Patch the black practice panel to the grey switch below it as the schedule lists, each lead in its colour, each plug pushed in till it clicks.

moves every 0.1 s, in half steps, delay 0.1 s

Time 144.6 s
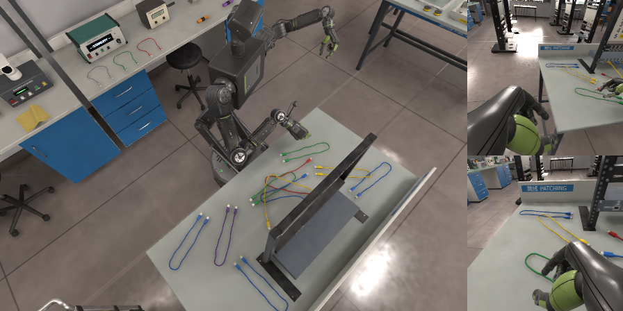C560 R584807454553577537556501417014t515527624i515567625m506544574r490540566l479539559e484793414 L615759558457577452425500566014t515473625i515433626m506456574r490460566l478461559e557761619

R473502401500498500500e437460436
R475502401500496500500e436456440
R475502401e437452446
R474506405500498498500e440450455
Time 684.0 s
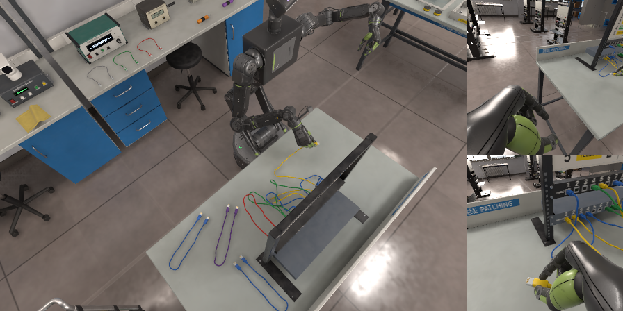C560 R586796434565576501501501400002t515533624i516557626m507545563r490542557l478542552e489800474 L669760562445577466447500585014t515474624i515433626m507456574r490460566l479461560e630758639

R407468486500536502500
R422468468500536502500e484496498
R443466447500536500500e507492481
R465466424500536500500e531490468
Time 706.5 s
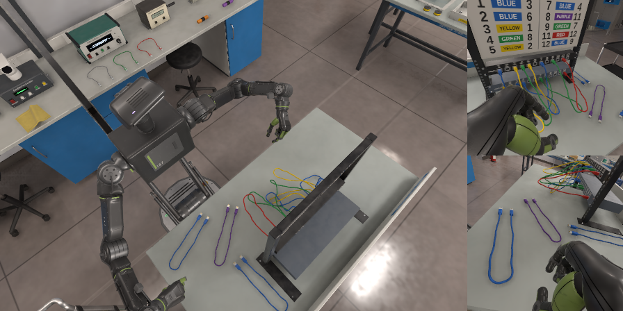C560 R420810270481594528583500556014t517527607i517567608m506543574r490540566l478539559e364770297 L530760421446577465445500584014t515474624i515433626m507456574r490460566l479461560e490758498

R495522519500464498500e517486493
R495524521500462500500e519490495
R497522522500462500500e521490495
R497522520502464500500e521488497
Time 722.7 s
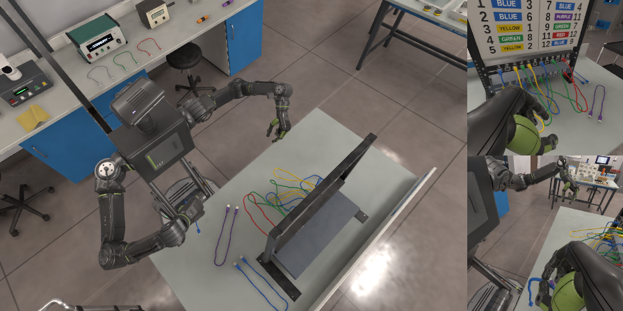C560 R441747336467587538575499566000t518537607i519552608m507544567r490542559l478541553e378746289 L530760421446577465445500584014t515474624i515433626m507456574r490460566l479461560e490758498

hold
hold
hold
hold
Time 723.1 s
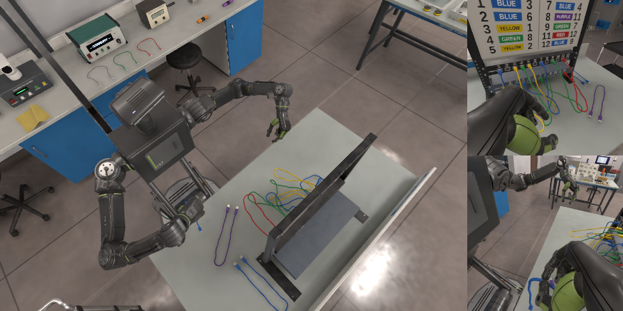C560 R441747336467587538575499566000t518537607i519552608m507544567r490542559l478541553e378746289 L530760421446577465445500584014t515474624i515433626m507456574r490460566l479461560e490758498

hold
hold
hold
hold
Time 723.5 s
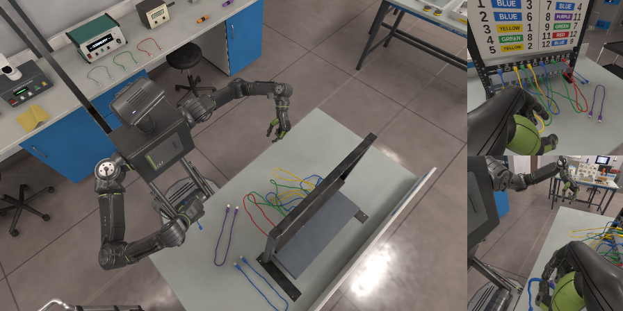C560 R441747336467587538575499566000t518537607i519552608m507544567r490542559l478541553e378746289 L530760421446577465445500584014t515474624i515433626m507456574r490460566l479461560e490758498

hold
hold
hold
hold
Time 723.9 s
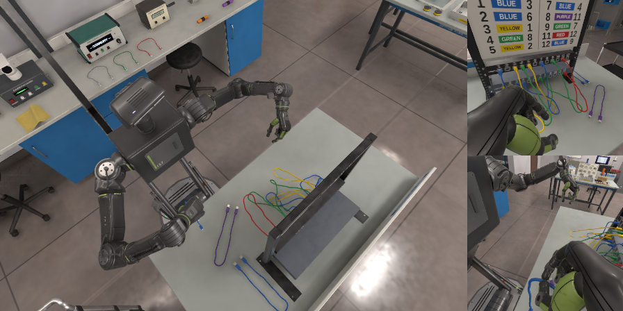C560 R441747336467587538575499566000t518537607i519552608m507544567r490542559l478541553e378746289 L530760421446577465445500584014t515474624i515433626m507456574r490460566l479461560e490758498

hold
hold
hold
hold
B500503500
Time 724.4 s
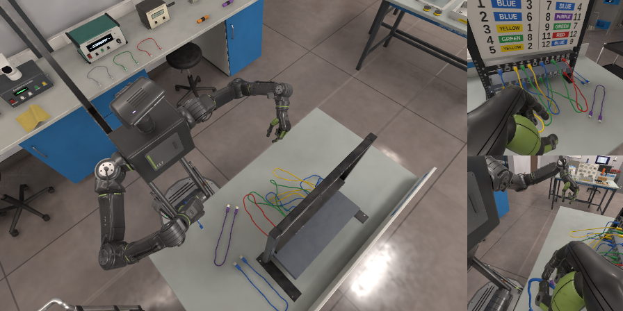C560 R441747336467587538575499566000t518537607i519552608m507544567r490542559l478541553e378746289 L530760421446577465445500584014t515474624i515433626m507456574r490460566l479461560e490758498

B500508500
B499513500
B499517500
B499522500
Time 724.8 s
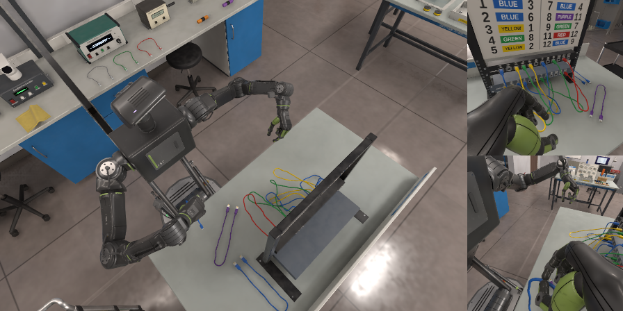C560 R444747338467587538575499566000t518537607i519552608m507544567r490542559l478541553e381746292 L533760423446577465445500584014t515474624i515433626m507456574r490460566l479461560e493758501

B498526500
B498531500
B498535500
B498539500
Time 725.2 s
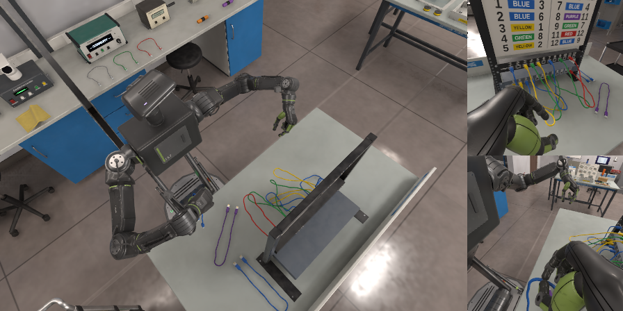C560 R452747347467587538575499566000t518537607i519552608m507544567r490542559l478541553e390745302 L541759432446577465445500584014t515474624i515433626m507456574r490460566l479461560e502758511

B498542499
B497546499
B497549500
B497552500
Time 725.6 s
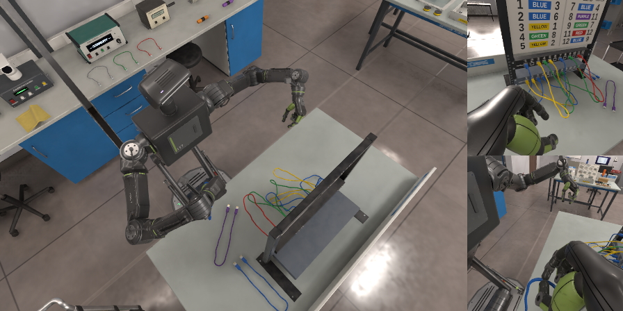C560 R465747361467587538575499566000t518537607i519552608m507544567r490542559l478541553e404746316 L554760445446577465446500584014t515474624i515433626m507456574r490460566l479461560e516758525

B497554500
B497557500
B497559500
B496561499
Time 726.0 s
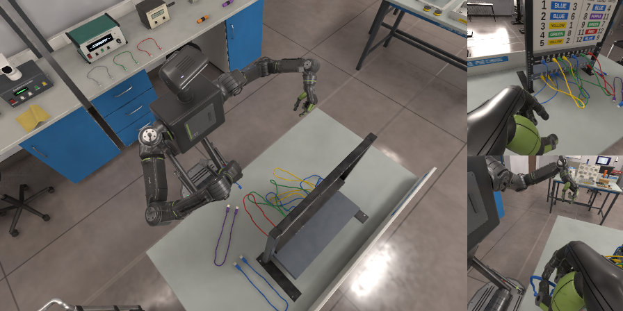C560 R482747378467587538575499566000t518537607i519552608m507544567r490542559l478541553e421745333 L571760463446577465445500584014t515474624i515433626m507456574r490460566l479461560e533758542

B496562499
B496563500
B496563500
B496563500
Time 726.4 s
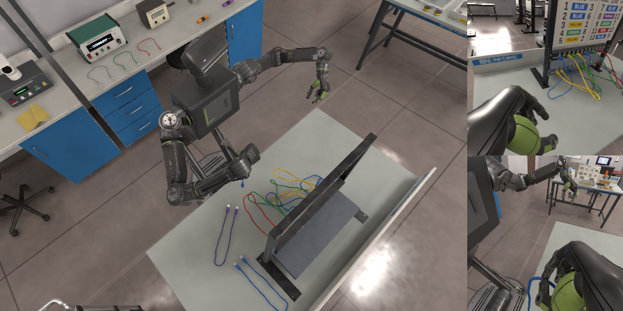C560 R501747398467587538575499566000t518537607i519552608m507544567r490542559l478541553e439745353 L590760482446577465446500584014t515474624i515433626m507456574r490460566l479461560e552758562

B497563500
B497563500
B497562499
B496561499
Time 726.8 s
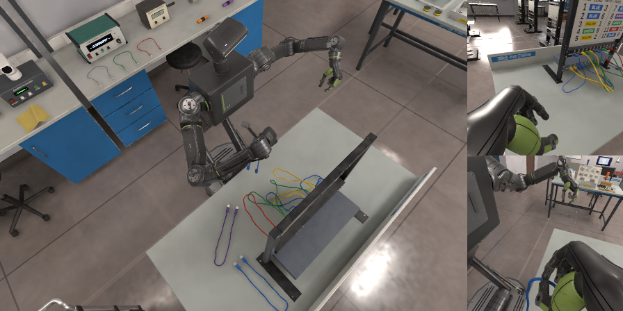C560 R520747417467587538575499566000t518537607i519552608m507544567r490542559l478541553e458746373 L609760502446577465446500584014t515474624i515433626m507456574r490460566l479461560e571758581

B496559500
B497557500
B497555500
B497553500
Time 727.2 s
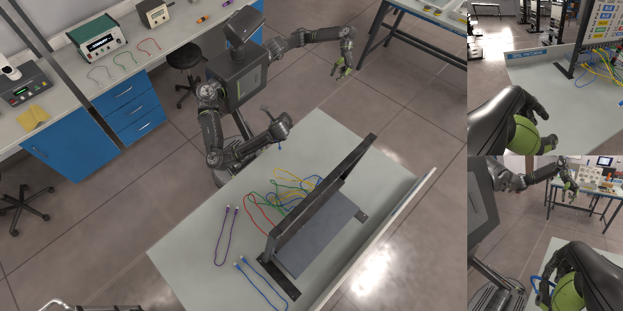C560 R537747436468587538575499566000t518537607i519552608m507544567r490542559l478541553e475746391 L627760520446577465446500584014t515474624i515433626m507456574r490460566l479461560e588758599

B497550500
B497547500
B497543500
B498539500
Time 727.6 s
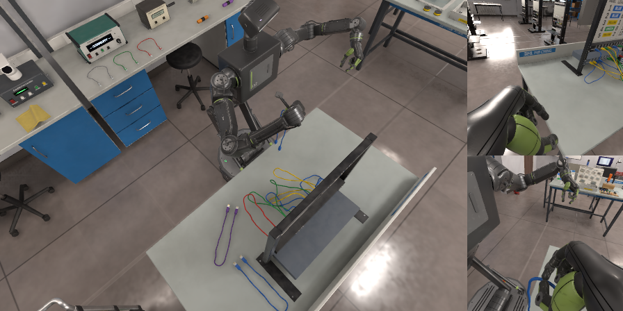C560 R552747451467587538575500566000t518537607i519552608m507544567r490542559l478541553e490746406 L642760535446577465446500584014t515474624i515433626m507456574r490460566l479461560e603758614

B498535499
R496500497500502500500 B498532499
B499527500
B499523500
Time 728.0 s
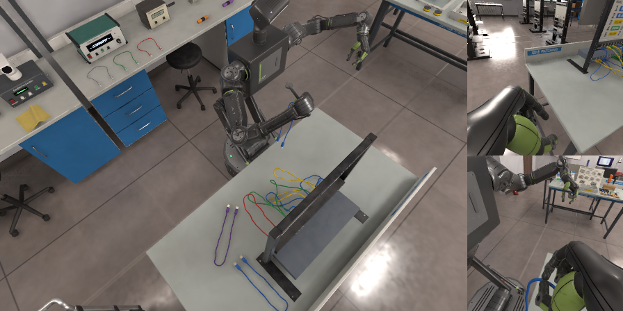C560 R562747462468587538576500565000t518537607i519552608m507544567r490542559l478541553e499746415 L652760546446577465446500584014t515474624i515433626m507456574r490460566l479461560e613758624

B499518500
B499513500
R494496499 B500508500
B500504500
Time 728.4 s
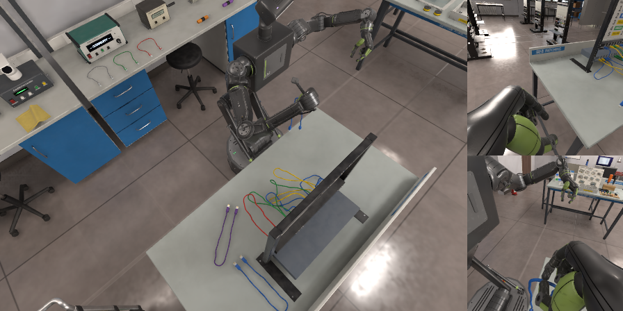C560 R568747467468587538576500565000t518537607i519552608m507544567r490542559l478541553e503746420 L657760551446576465446500584014t515474624i515433626m507456574r490460566l479461560e617758628

hold
hold
hold
hold
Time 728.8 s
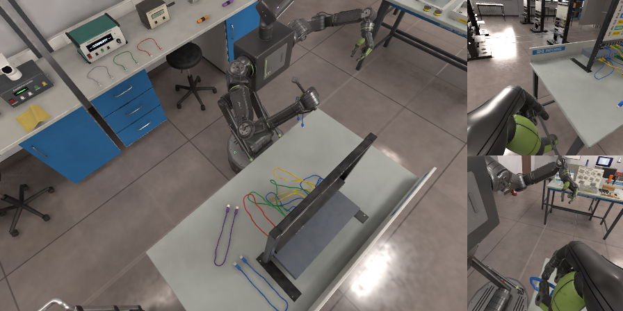C560 R567747467468587538576500565000t518537607i519552608m507544567r490542559l478541553e503745420 L657760551446577465446500584014t515474624i515433626m507456574r490460566l479461560e617758628

hold
hold
hold
hold
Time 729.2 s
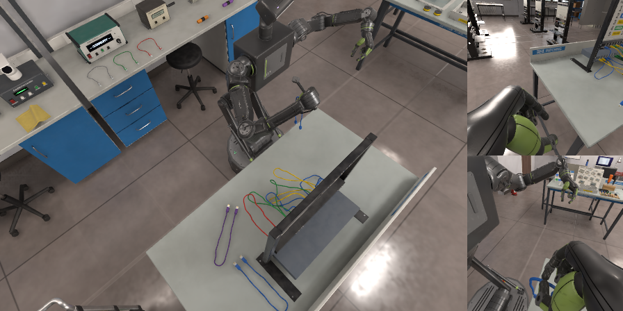C560 R568747467468587538576500565000t518537607i519552608m507544567r490542559l478541553e504745420 L657760551446577465446500584014t515474624i515433626m507456574r490460566l479461560e617758628

hold
hold
hold
hold
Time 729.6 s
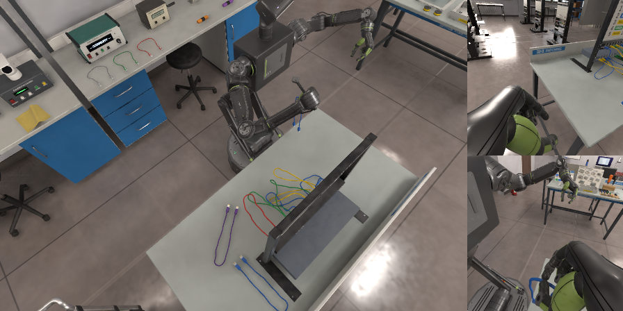C560 R568747467468587538576500565000t518537607i519552608m507544567r490542559l478541553e504745420 L657760551446577465446500584014t515474624i515433626m507456574r490460566l479461560e617758628

hold
hold
hold
hold
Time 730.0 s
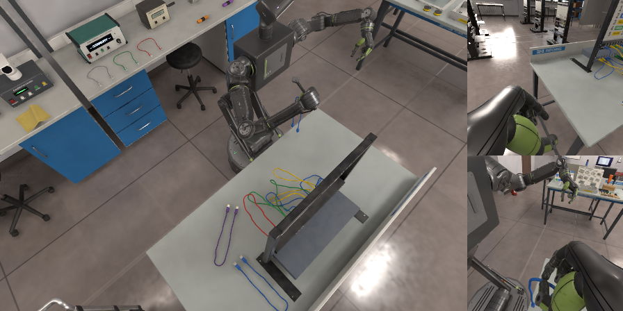C560 R568747467468587538576500565000t518537607i519552608m507544567r490542559l478541553e504745420 L657760551446577465446500584014t515474624i515433626m507456574r490460566l479461560e617758628

R507500493500504500500
R519502483500510500500
R539504469502516500500
R557506460502522500500
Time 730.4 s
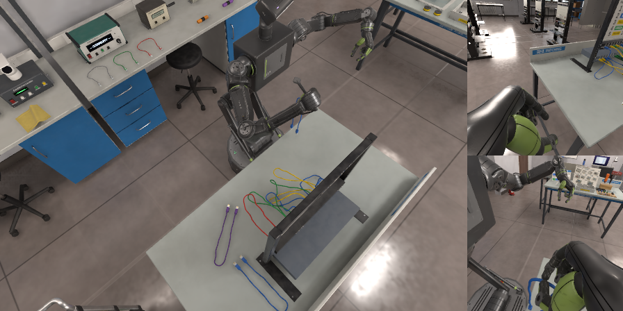C560 R571747465469586540579500561000t518537607i519552608m507544567r490542559l478541553e505745420 L657760551446577465446500584014t515474624i515433626m507456574r490460566l479461560e617758628

R566508453502526500500
R568508450502530500500t500505498
R568510450502530502500i501495497m500501499r500500499l500500499
R570508450502530502500t500506497i501494496m500501498r500501498
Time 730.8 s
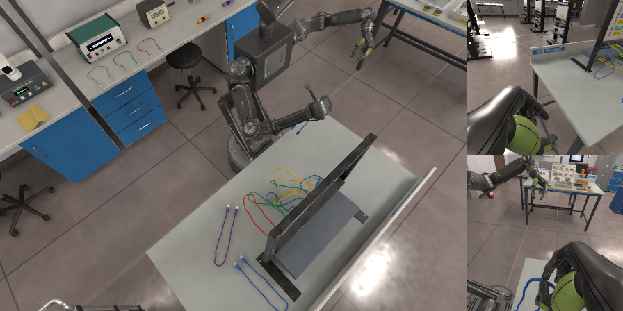C560 R586749454477585547590499544000t518537607i519552608m507544567r490542559l478541553e511744422 L657760551446577465446500584014t515474624i515433626m507456574r490460566l479461560e617758628

R570508450502530500500t500507497m500500497l500501498
R564510451500528500500t500507496i501493495m500500497r500501498e529486508
R541516458500522500500e514492504
R513522466498518498500
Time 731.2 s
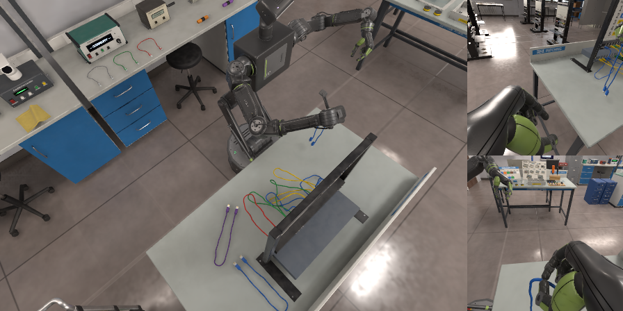C560 R601752444486584552597500525000t518537607i520552608m507544563r490543557l478542552e517742423 L657760551446577465446500584014t515474624i515433626m507456574r490460566l479461560e617758628

R479530477t500506497i500494496
R452534485498504500500t499504498i499496498
R439538487496502499500m500500502r500500501l501499501
R437538488m500500503r500499502
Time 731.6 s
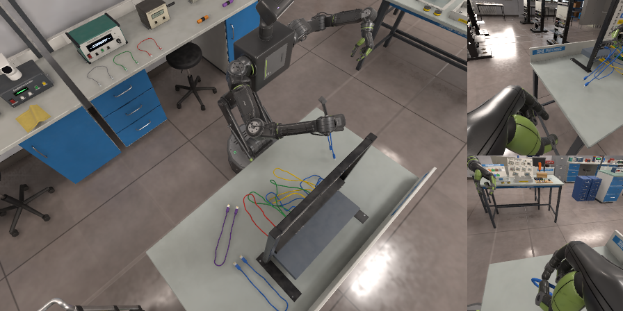C560 R596759439490585552598500519000t518537607i519552609m507545563r490543557l478542551e507747421 L657760551446577465446500584014t515474624i515433626m507456574r490460566l479461560e617758629

R439538489498500500500l501499502
R441540489498498500500m500500502
R441542489496498499500
R441542489496500499500
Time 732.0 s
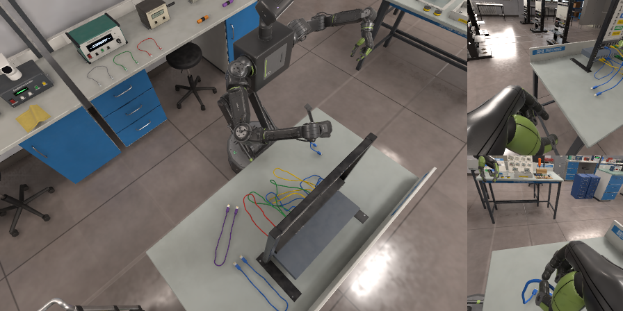C560 R584768437490586550598500519000t518537607i519552609m507544566r490542559l479541553e494753421 L657760551446577465446500584014t515474624i515433626m507456574r490460566l479461560e617758628

R443544489496500499500r500500501
R445548490496500499500m500500501
R447550490494498499500e442508507
R449550490494498499500
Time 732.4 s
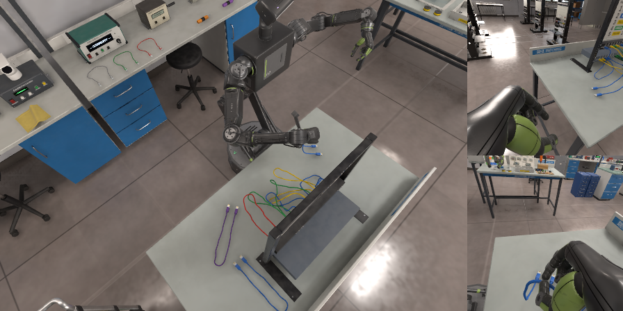C560 R572778434491588547598500519000t518537607i519552609m507544566r490542559l479541553e481756422 L657760551446577465446500584014t515474624i515433626m507456574r490460566l479461560e617758628

R451552491494500499500
R449552490
R449550490494500497500
R449552490494500499500
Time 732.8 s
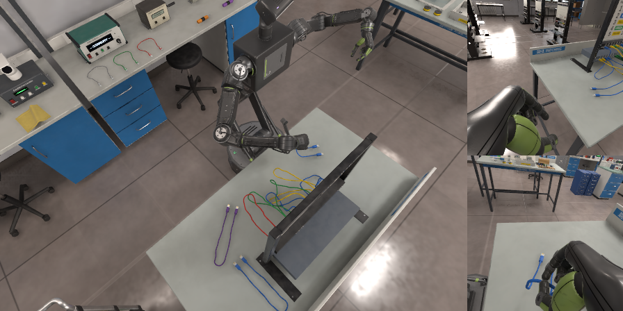C560 R562790432491590543598500519000t518537607i519552609m507544567r490542560l479541554e470758425 L657760551446577465446500584014t515474624i515433626m507456574r490460566l479461560e617758628

R451552493494500499500
R453550493494500499500
R456548493
R459548492496498499500
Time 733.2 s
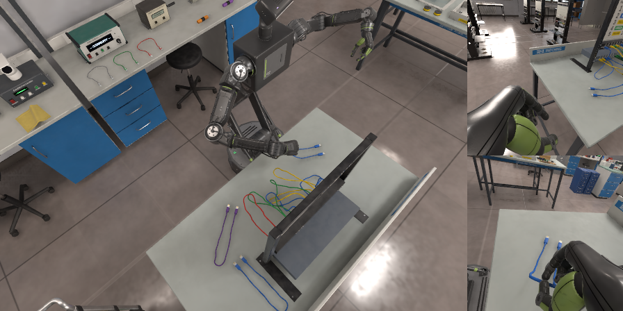C560 R552801430492592539598500519000t518537607i519552609m507544567r490542560l479541554e461758428 L657760551446577465446500584014t515474624i515433626m507456574r490460566l479461560e617758628

R459548492496500499500
R458548494496500499500
R458548494496500497500
R461548492494500497500
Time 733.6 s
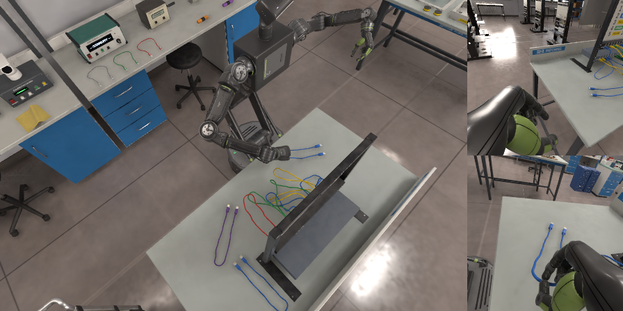C560 R543812428493593537598500519000t518537607i519552609m507544567r490542560l479541554e454758431 L657760551446577465446500584014t515474624i515433626m507456574r490460566l479461560e617758628

R461546492
R462544494496500499500
R466540495
R472534496
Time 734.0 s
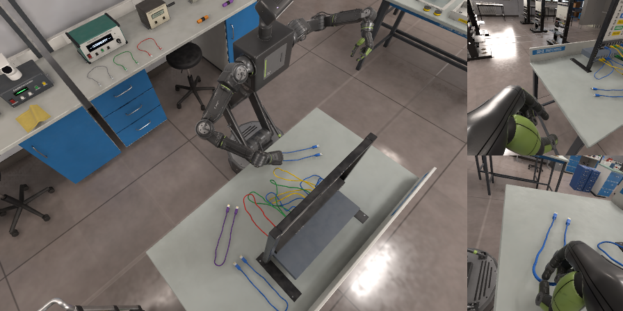C560 R535823427494594534598500519000t518537607i519552609m507544567r490542560l479541554e450758434 L657760551446577465446500584014t515474624i515433626m507456574r490460566l479461560e617758628

R476530496
R480526497e496498501
R484518496
R490508497
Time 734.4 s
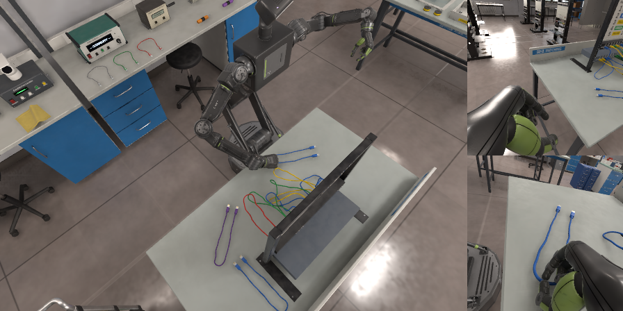C560 R531829426494594534598500519000t518537607i519552609m507544567r490542560l479541554e449759435 L657760551446577465446500584014t515474624i515433626m507456574r490460566l479461560e617758628

R494504499
hold
hold
hold
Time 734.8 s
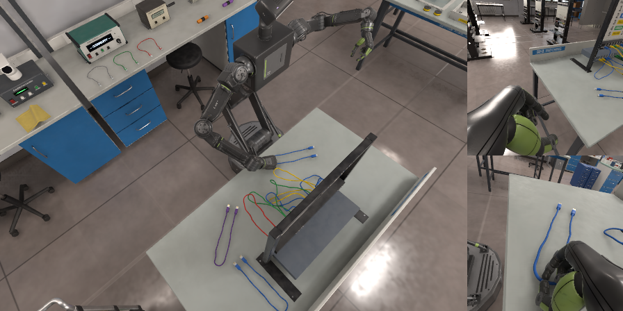C560 R530830425494594534598500519000t518537607i519552609m507544567r490542560l479541554e449759435 L657760551446577465446500584014t515474624i515433626m507456574r490460566l479461560e617758628

hold
hold
R502498502
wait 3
Rt500503498i501498498l500500501
Rt500499499i500503499m500499503r499500502l501499502
Rt500494501i499509499m500499504l500499504
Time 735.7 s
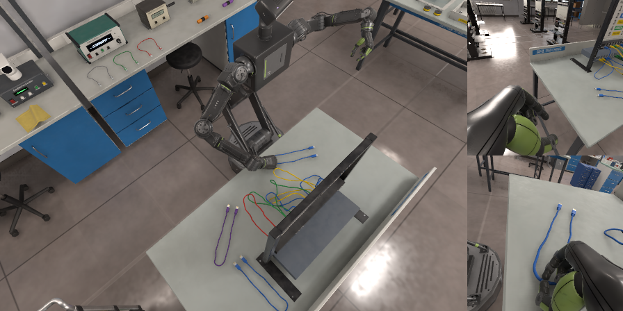C560 R530830426494594534598500519000t518537607i519552608m507544567r490542560l479541554e449759435 L657760551446577465446500584014t515474624i515433626m507456574r490460566l479461560e617758628

Rt499493500i498511499r500497504
Rt500494500i499509500m499500505r500498504l500500503
Rm499500502l500500502
Rt500499500m500500502r500500502
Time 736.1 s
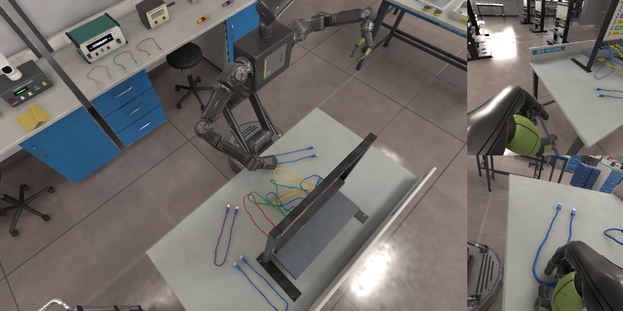C560 R530830426494594534598500519008t517531606i518563607m506543572r490539564l479540558e449759435 L657760551446577465446500584014t515474624i515433626m507456574r490460566l479461560e617758628

Rm500500501r500501501
Rl500499501
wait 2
R498492500
R500482500
R502466502500502500500
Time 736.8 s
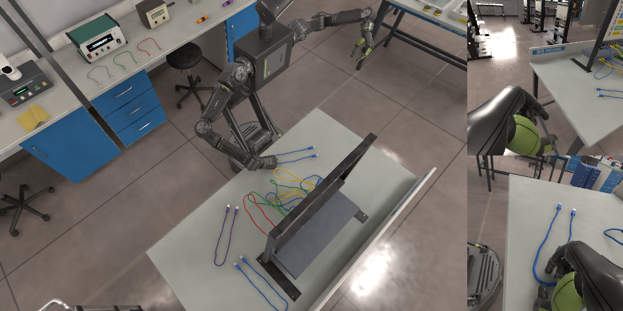C560 R530829426494594534598500519009t517530606i518564608m506543574r490540566l478539560e448758435 L657760551446577465446500584014t515474624i515433626m507456574r490460566l479461560e617758628

R505454507504506501500
R512448516508514501500
R518444527512522500500
R525442532514528500500
